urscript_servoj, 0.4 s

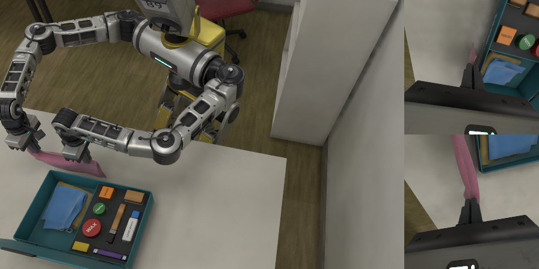R joints 99 32 -102 70 -80 86 -79, 552 -205 148, 0 0 -100, 90 44 0, 2. L joints 88 4 -82 72 86 -97 5, 471 -37 149, -1 0 -100, 90 44 -1, 2. Torso joints 331. Base. Camera 688 625 1132, -44 -36 -82, -62 78 0
servoj([1.7310, 0.5554, -1.7766, 1.2209, -1.3995, 1.5028, -1.3850]) # right
rq_move(250) # right
servoj([1.5310, 0.0643, -1.4324, 1.2645, 1.4979, -1.6897, 0.0830]) # left
rq_move(250) # left
set_torso([0.331])
set_base([0.000, 0.000, 0.0000])

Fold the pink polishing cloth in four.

servoj([1.7227, 0.6173, -1.7849, 1.3248, -1.4273, 1.4607, -1.3424]) # right
rq_move(255) # right
servoj([1.5134, 0.0609, -1.4511, 1.3209, 1.4709, -1.6767, 0.1408]) # left
set_base([0.000, 0.000, -0.0001])
